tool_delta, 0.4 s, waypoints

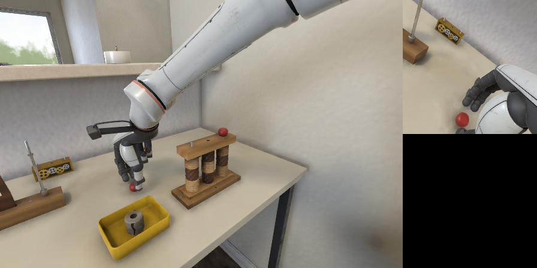R -203 323 477, 0 100 0, -63 0 77, 44, tips 21 34 176, 34 99 178, 9 99 178, -14 57 94, -30 55 85. Base. Camera 360, 0 36 93, 100 1 0

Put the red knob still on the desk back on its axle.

R500501515499500500501t499500500r500500500l500500500 B500500500
